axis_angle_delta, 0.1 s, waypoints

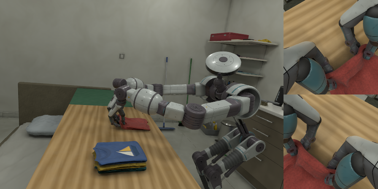R 901 -63 41, -48 14 -87, 86 24 -44, 5, tips 21 42 154, 30 66 156, 6 68 155. L 898 55 40, -49 -14 -86, -86 24 45, 5, tips 21 -44 154, 30 -68 156, 6 -70 154. Base. Camera 1059 1317 551, -21 -95 -22, -97 19 11

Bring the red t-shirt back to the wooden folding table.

right position: 0.9 -0.1 0.7; rotation: 0.00 -1.00 0.00 2.2; gripper: 4.7; thumb: 0.0 -1.8 -0.1; index: 0.0 2.6 -0.1; middle: 0.0 2.2 -0.1
left position: 0.8 0.2 0.8; rotation: -0.05 -0.98 -0.19 2.5; gripper: 4.8; thumb: 0.0 2.0 0.0; index: -0.1 -2.4 -0.2; middle: 0.0 -2.1 0.0
base: 0.0 0.0 0.0
